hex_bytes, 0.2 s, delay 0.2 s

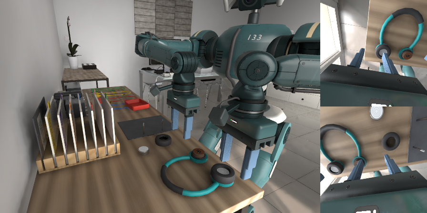R 69 252 504, 0 100 0, -44 0 90, 61. L 168 244 326, -1 100 1, -37 -1 93, 52. Base. Camera 1105, 1 33 95, 100 -2 0

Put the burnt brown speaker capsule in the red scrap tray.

7A671A85580080080087A800800800800800800866800800800
